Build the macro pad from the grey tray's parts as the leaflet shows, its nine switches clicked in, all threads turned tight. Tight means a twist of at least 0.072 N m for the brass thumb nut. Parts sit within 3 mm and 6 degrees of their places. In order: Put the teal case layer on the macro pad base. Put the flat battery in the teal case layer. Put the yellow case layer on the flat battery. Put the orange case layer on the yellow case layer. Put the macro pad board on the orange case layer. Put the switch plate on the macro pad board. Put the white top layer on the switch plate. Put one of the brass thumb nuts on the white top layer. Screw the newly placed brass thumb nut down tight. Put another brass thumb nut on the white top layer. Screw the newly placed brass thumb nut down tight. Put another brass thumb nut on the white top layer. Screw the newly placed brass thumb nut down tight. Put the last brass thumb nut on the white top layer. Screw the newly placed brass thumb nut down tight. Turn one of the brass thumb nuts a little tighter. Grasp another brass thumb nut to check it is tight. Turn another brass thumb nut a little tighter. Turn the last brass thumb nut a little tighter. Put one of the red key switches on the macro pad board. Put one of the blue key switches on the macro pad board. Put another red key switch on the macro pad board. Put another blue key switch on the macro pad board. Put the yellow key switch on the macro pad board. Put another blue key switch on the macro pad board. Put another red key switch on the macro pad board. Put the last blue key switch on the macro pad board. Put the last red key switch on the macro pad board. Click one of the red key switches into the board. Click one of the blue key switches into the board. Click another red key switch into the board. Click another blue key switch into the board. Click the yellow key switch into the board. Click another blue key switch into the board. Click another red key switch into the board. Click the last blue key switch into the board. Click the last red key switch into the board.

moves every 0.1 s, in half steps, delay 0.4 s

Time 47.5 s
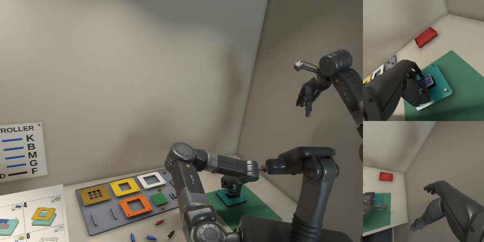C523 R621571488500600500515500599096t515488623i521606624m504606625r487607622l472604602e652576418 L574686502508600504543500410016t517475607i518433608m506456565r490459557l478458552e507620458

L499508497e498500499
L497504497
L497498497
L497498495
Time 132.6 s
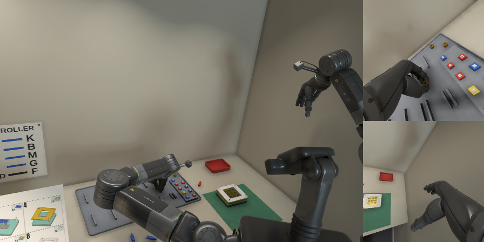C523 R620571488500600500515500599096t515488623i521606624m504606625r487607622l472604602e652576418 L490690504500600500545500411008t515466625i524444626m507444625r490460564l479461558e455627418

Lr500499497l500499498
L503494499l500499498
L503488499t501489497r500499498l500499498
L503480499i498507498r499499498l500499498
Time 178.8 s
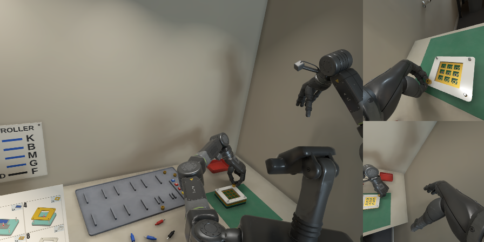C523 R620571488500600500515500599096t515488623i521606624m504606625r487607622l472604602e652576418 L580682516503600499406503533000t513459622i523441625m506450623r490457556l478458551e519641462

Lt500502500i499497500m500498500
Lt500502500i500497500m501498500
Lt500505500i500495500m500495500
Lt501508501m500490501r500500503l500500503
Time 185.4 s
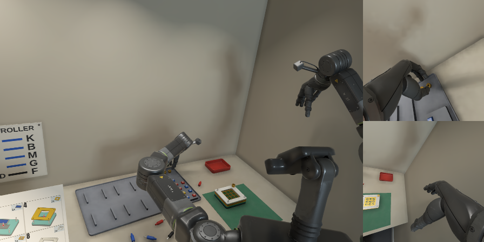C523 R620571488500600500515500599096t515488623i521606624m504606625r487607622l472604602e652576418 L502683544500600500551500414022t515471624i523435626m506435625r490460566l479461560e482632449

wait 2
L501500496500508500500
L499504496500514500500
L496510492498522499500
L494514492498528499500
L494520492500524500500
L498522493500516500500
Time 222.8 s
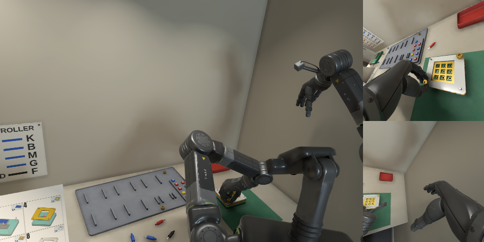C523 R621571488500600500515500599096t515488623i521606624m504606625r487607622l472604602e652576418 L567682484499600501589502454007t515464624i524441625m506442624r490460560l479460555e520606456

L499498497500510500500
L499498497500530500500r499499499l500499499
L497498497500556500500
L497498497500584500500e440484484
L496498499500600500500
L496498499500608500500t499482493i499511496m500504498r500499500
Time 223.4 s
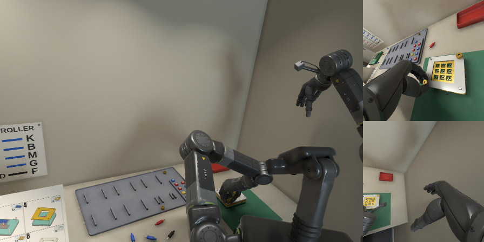C523 R621571488500600500515500599096t515488623i521606624m504606625r487607622l472604602e652576418 L567682484499600501588502452007t515463624i524441625m506443624r490459557l479459552e519606456

L496498499500610500500e397508468
L496498499500610500500
L498498499500608500500e398518458
L498498499501604498500t497483493
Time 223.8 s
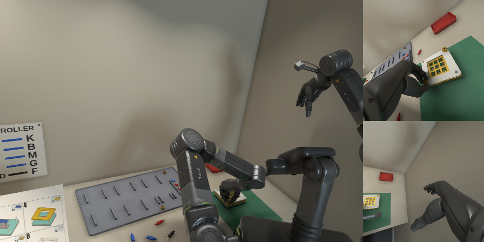C523 R621571488500600500515500599096t515488623i521606624m504606625r487607622l472604602e652576418 L567682484499600501554501416006t517463624i523441625m505444624r490458556l478458551e509604453

L498498499501598498500e430516462
L498498499501586498500e457502470
L498498499500576500500
L500498500500568500500
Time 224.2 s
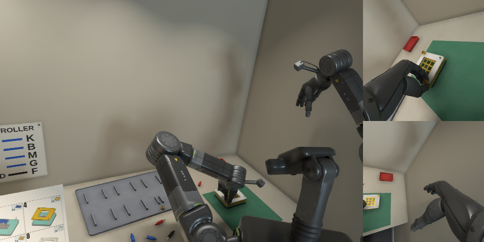C523 R620571488500600500515500599096t515488623i521606624m504606625r487607622l472604602e652576418 L566682484499600501483501401006t517463624i524441625m505444624r490457556l478458551e489606446

L500498500501568498500e478552504
L500498500501568498500e474578509
L500498500500570500500t496484494i497512496e484596518
L502498501500580500500e501600525
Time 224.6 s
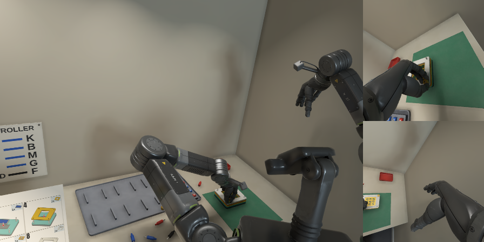C523 R620571488500600500515500599096t515488623i521606624m504606625r487607622l472604602e652576418 L566682484500600501430501428006t517462624i525440625m505443624r490457556l478458551e479607440

L500498500500592500500
L501498498500602500500
L503498499500606500500t494485494i498514495m501504498
L503498497500592500500
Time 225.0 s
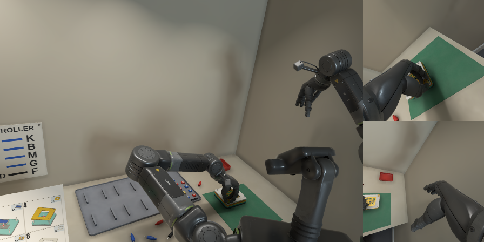C523 R620571488500600500515500599096t515488623i521606624m504606625r487607622l472604602e652577418 L566682484501600501406501466006t517462624i524440625m505443624r490457556l478458551e475620441

L503496497500570500500
L502496494502542501500m501501500
L500496494502520501500
hold
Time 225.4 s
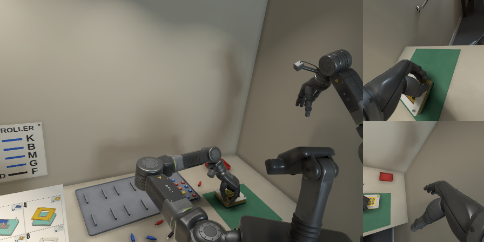C523 R620571488500600500515500599096t515488623i521606624m504606625r487607622l472604602e652576418 L566682485501600499405502531006t517462624i524439626m505444623r490457556l478458551e482632449

hold
Lt498485494i496515494m500499500
Lt498491497i498509497
Lt500498500i500502500m501500500
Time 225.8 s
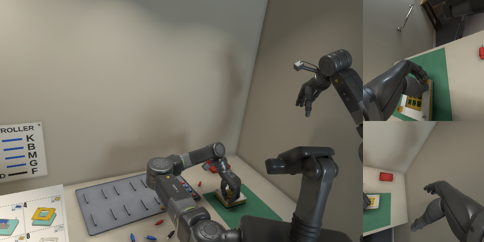C523 R620571488500600500515500599096t515488623i521606624m504606625r487607622l472604602e652576418 L566682485502600499420502560004t515462623i525439626m506446623r490457556l478458551e490635453

Lt500501500i500499500m500499500
Lt500501500i500498500m500498500
Lt499502499i500498499m500497500
Lt499502499i500498499m500496500
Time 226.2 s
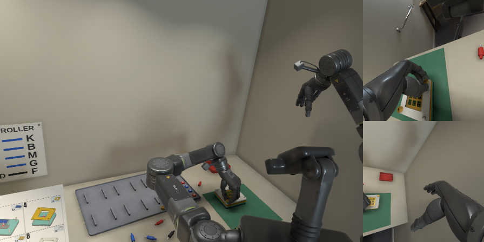C523 R620571488500600500515500599096t515488623i521606624m504606625r487607622l472604602e652576418 L566682485502600499420502560005t515462624i525439626m506446623r490457556l478458551e490635453

Lt500506500i499495500m501491501r500501502l500501502
Lt500506501i499497500m501490502r500503503l500501503
Li499499500m501492502r500502506l501502506
Lm500497501r500501504
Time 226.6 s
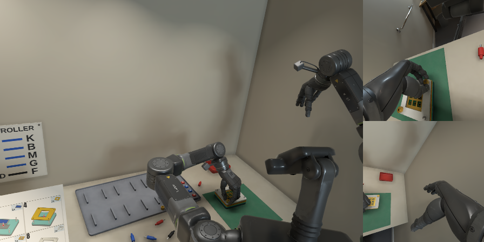C523 R620571488500600500515500599096t515488623i521606624m504606625r487607622l472604602e652576418 L566682485502600499421502561009t515465624i525437626m506444623r490457556l478458551e490635453

Lt500501500r500500503l500500503
L503496499m500501500r500500502l500500502
L503490499t500501500r500500502l500500502
L501484498i500501500r500500502e504488501
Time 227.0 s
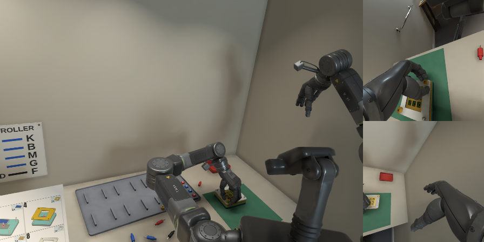C523 R620571488500600500515500599096t515488623i521606624m504606625r487607622l472604602e652576418 L566682485502600499420502561022t515470624i524434625m507434625r490460561l478460556e490634453

L498480499500496500500r500500502
L490478505500488500500r500500502
L476478516500476500500
L456480533500454500500l501501501
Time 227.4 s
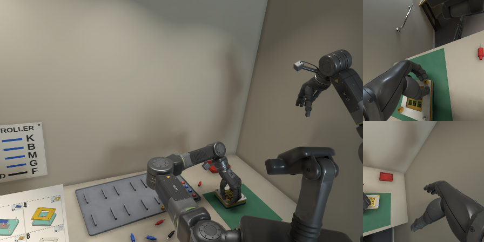C523 R620571488500600500515500599096t515488623i521606624m504606625r487607622l472604602e652576418 L566681485502600499420502560022t515471624i524434625m507434625r490460564l478460559e490634453

L438486546501436503500e444490466
L427492555501424503500e438488458
L422496557500418500500e439490454
L422496557500416500500e443492453
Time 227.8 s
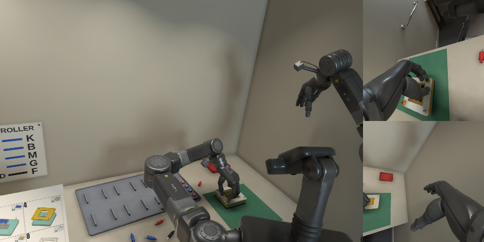C523 R620571488500600500515500599096t515488623i521606624m504606625r487607622l472604602e652576418 L563678487502600499414502551022t515471624i524435625m507434625r490460566l478460559e488632452

L421498559502416501500e452494458
L421498559502416501500e461490463
L421496559502416501500
L421496559500416500500
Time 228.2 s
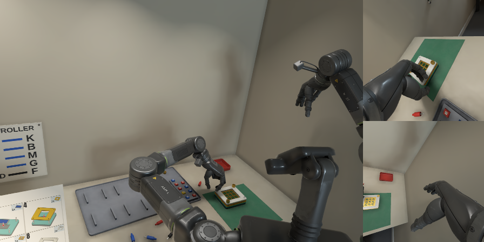C523 R620571488500600500515500599096t515488623i521606624m504606625r487607622l472604602e652576418 L548677498501600500400501501022t515471624i524435625m507434625r490460566l479461560e476630444

L421496559499416502500
L420496561499414502500
L423496560501416503500e501478496
L423498560502416501500
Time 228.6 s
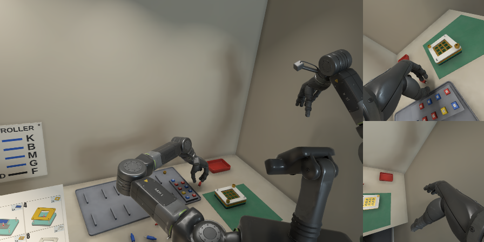C523 R620571488500600500515500599096t515488623i521606624m504606625r487607622l472604602e652576418 L532677511501600500416501446022t515471624i524435625m507435625r490460566l479461560e467628436

L421496559502416501500
L423500560499416502500
L426506557499420502500
L437518549499428502500e539496537
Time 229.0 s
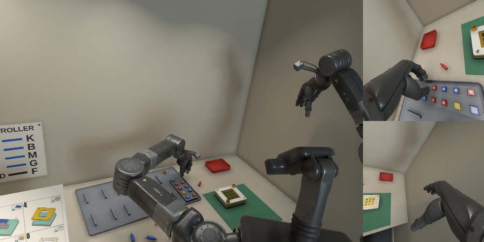C523 R620571488500600500515500599096t515488623i521606624m504606625r487607622l472604602e652576418 L516677523500600500459500409022t515471624i524435625m507435625r490460566l479461560e465626433

L448526538499442502500e537500535
L468526523499462502500
L484522512499478502500
L495512503
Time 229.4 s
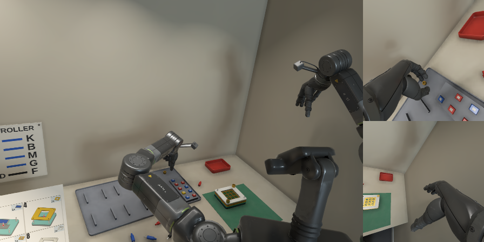C523 R620571488500600500515500599096t515488623i521606624m504606625r487607622l472604602e652576418 L501678535501600500513500401022t515471624i524435625m507435625r490460566l479461560e470623437

hold
hold
hold
hold
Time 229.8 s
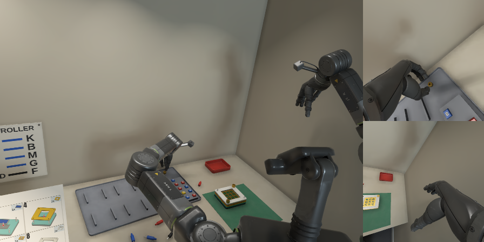C523 R620571488500600500515500599096t515488623i521606624m504606625r487607622l472604602e652576418 L494683539500600500537500407022t515471624i524435625m507435625r490460566l479461560e475624442

hold
L505494497
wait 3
L501498498
hold
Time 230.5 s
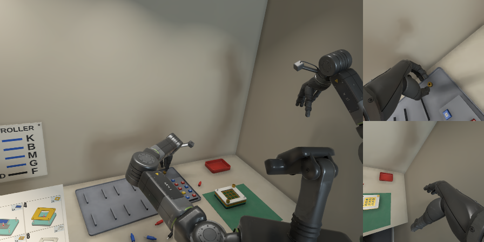C523 R620571488500600500515500599096t515488623i521606624m504606625r487607622l472604602e652577418 L494683539500600500537500407022t515471624i524435625m507435625r490460566l479461560e475624443

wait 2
L501504496502500501500
L501512496
L501522496
L501524496
L501522496
L501514496
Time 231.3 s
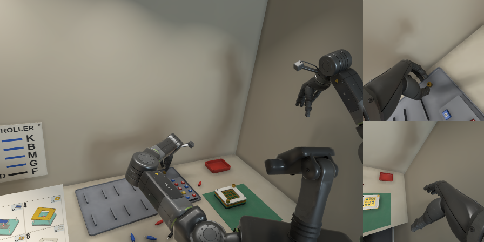C523 R620571488500600500515500599096t515488623i521606624m504606625r487607622l472604602e652577418 L494684539500600500537500407022t515471624i524435625m507435625r490460566l479461560e475624443

hold
L501500498
hold
hold
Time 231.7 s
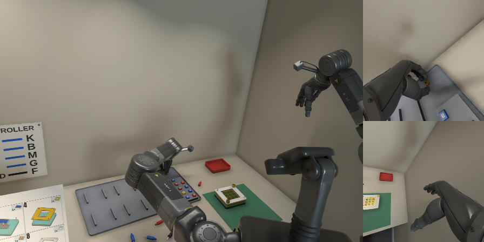C523 R620571488500600500515500599096t515488623i521606624m504606625r487607622l472604602e652577418 L494689539500600500537500407022t515471624i524435625m507435625r490460566l479461560e475626443

hold
Lt500495500i500505500m500505500
hold
Li500505500m500505500
Lt500496500i499505500m500505500
Lt500496500i500505500m500505500
Lt500501500i500501500m500505500
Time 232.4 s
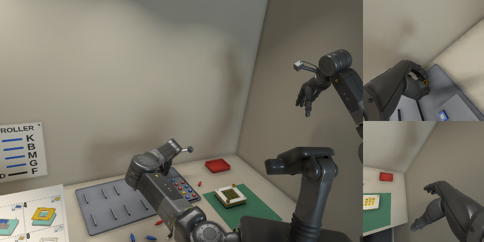C523 R620571488500600500515500599096t515488623i521606624m504606625r487607622l472604602e652577418 L494690539500600500537500407020t515471624i524436625m507436625r490460566l479461560e475627443

Lt501497499i500502499m500501499
Lt501492497i499504498m499502498r500500498l500499498
Lt501489497r500500497l500500497
Lt501491498r500500497
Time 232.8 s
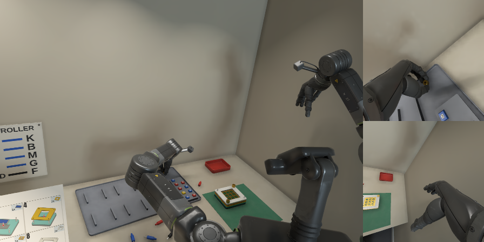C523 R620571488500600500515500599096t515488623i521606624m504606625r487607622l472604602e652577418 L494690539500600500537500407010t514467625i524441626m507442626r490460566l479461560e475627443

Li499504499m500503499r500500497l501500497
Li499505499r500500497
Lr500500497l501499498
Lr500500497l500500498
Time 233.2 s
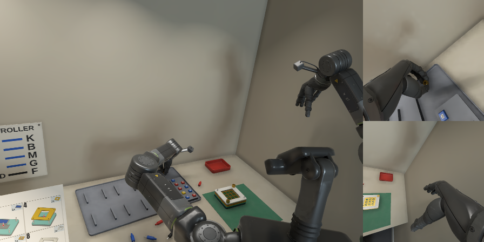C523 R620571488500600500515500599096t515488623i521606624m504606625r487607622l472604602e652577418 L494690539500600500537500407008t514465624i524442625m506443625r490460565l479461558e475627443

Li498506498l500500498
Lt502492497r500499497l500500498
L501492496t502491497m500504498l500499498
L501488496
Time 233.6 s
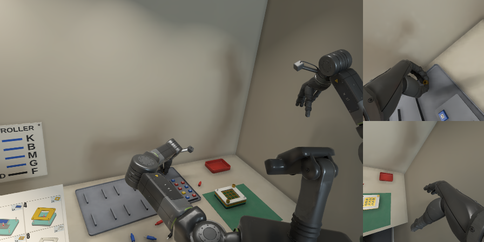C523 R620571488500600500515500599096t515488623i521606624m504606625r487607622l472604602e652577418 L494690539500600500537500407008t514465624i524442626m506443625r490460561l479460555e475627443

L503482499r500499499l500499499
L503476497l500499499
L510464495500498500500
L519454487500494500500t501490497r499499499l500499499e504476499
L541448475500486500500i499507498e510466501
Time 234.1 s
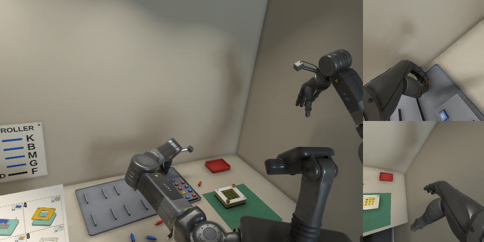C523 R620571488500600500515500599096t515488623i521606624m504606625r487607622l472604602e652577418 L494689539500600500537500407008t515465624i524442626m506443625r490459557l479460552e475626443

L564450463500476500500r499499499
L586464451500468500500r500499499
L597482444500462500500
L602494440500460500500e546478527
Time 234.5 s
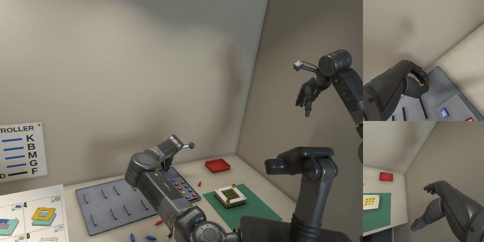C523 R620571488500600500515500599096t515488623i521606624m504606625r487607622l472604602e652577418 L496683538500600500538500408008t515465624i524442626m506443625r490459557l478459551e475624442

L605496438500460500500e559478533
L605498438498460499500e570478536
L609498437498458499500
L607500437497458501500
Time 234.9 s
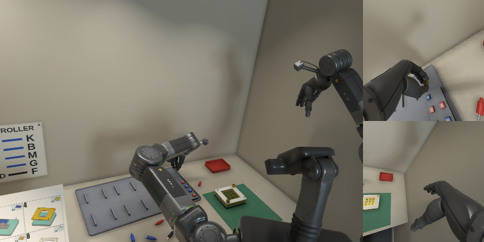C523 R620571488500600500515500599096t515488623i521606624m504606625r487607622l472604602e652576418 L511676530500600501556501417007t514465624i524442626m506443625r490457556l478458551e479618444

L607500437498460499500
L600500441498462499500
L592500445500464500500e589492523
L572502457500472500500e576478511
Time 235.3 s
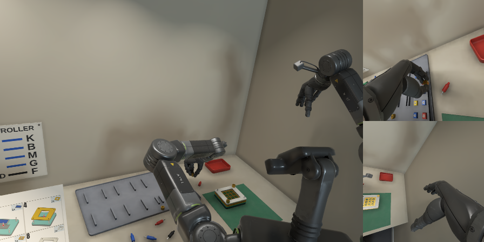C523 R620571488500600500515500599096t515488623i521606624m504606625r487607622l472604602e652576418 L531676518500600501577500436007t514465624i524442626m506443625r490457556l478458551e491614450

L546500472500482500500e553480504
L521498486498490499500
hold
L501500498
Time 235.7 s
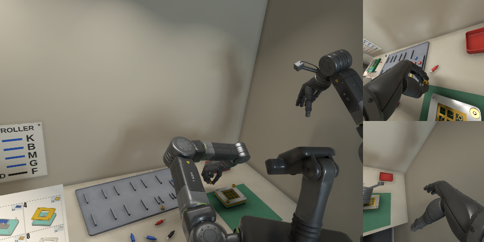C523 R620571488500600500515500599096t515488623i521606624m504606625r487607622l472604602e652576418 L551677507500600500591500458007t514465624i524442626m506443625r490457556l478458551e508613456

hold
hold
hold
hold
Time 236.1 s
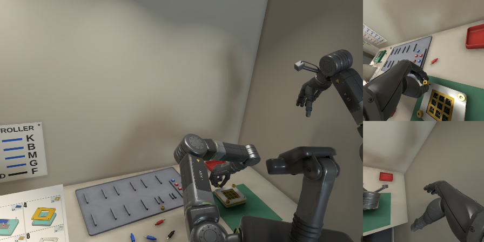C523 R621571488500600500515500599096t515488623i521606624m504606625r487607622l472604602e652576418 L558677503500600500594500467007t514465624i524443626m506443625r490457556l478458551e515611457

L499498497t503490497i498507497m500503499
hold
L498498499
hold
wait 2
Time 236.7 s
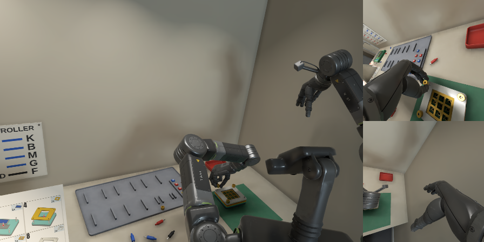C523 R620571488500600500515500599096t515488623i521606624m504606625r487607622l472604602e652576418 L558677503500600500594500467007t514465624i524443626m506443625r490457556l478458551e515611457

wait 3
L499500496502500501500
L500504494504500501500
L500508494503500503500
L500512494503502503500
L502512494
